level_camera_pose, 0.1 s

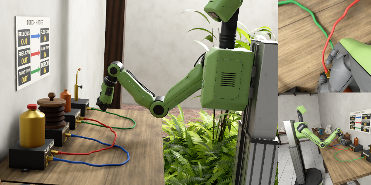R -177 431 1733, -51 54 67, 9 81 -58, 17, tips 17 25 106, 17 70 107, 6 44 74, -10 41 66. Base. Camera 558, 1 21 98, 100 -6 0
R456608683449554567509581442017t500500500i500500500m500500500r500500500 B500500500

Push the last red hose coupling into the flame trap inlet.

R457607684449553568509581443017t500499500r500499501
